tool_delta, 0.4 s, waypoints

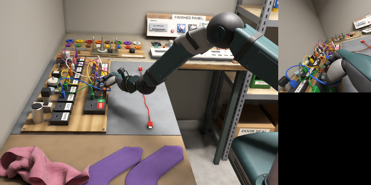R -141 537 989, -90 44 -2, -3 -2 100, 6, tips 15 32 124, 16 60 125, 7 45 64. Base. Camera 608, 3 49 87, 100 -6 0

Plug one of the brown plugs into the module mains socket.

R502500506500500501494t500506499i501494498m500500500 B500500500
